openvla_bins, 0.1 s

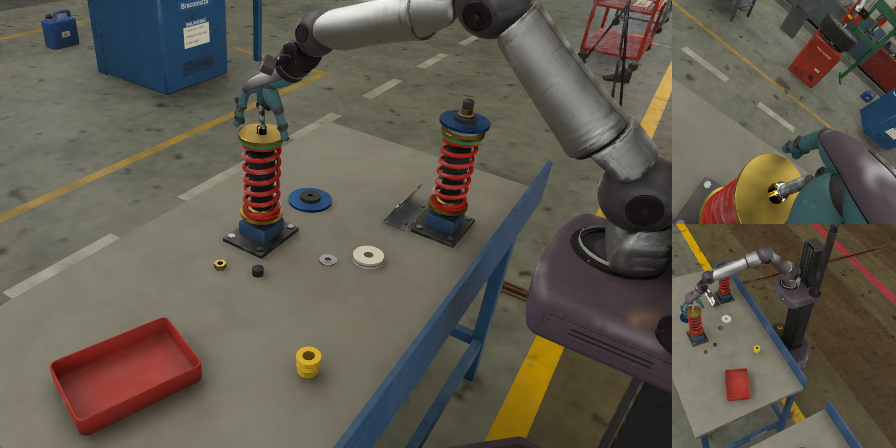R -152 -196 1181, -7 83 55, -83 -35 43, 96, tips 15 -12 123, 24 104 125, 6 106 125, -10 41 66, -22 39 60. Base. Camera 1502, 7 -83 -55

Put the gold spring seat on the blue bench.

128 128 128 128 128 128 255 128 128 128 128 128 128 128 128 128 128 128 128 128 128 128 128 128 128
